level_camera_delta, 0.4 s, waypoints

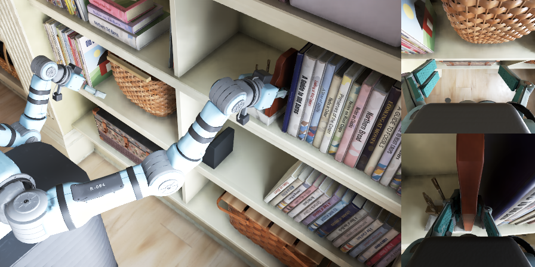R 196 711 776, 62 47 63, 72 0 -70, 30. L -388 1008 1097, 39 79 47, 77 0 -63, 120. Camera 1761, 0 75 66, 100 0 0

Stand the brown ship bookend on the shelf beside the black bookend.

R501500500501500500472 L500500500
